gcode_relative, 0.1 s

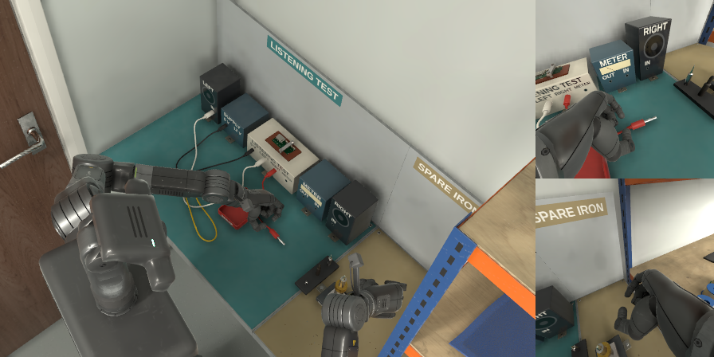R 538 -111 1002, 37 53 -76, 82 -57 0, 10, tips 18 29 107, 18 65 108, 6 43 74, -10 40 66, -22 39 60. L 465 229 823, 6 -44 -90, -99 -13 0, 10, tips 17 -29 106, 17 -65 108, 6 -43 74, -10 -40 66, -22 -39 60. Base. Camera -63 -465 2311, 34 46 -82, 85 -53 5

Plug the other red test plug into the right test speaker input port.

T1 G91 G1 X0.1 Y-0.4 Z-0.1 A0.0 B0.0 C0.0 S10.5
T2 G91 G1 X0.6 Y-4.4 Z-5.0 A0.3 B0.0 C0.1 S10.9
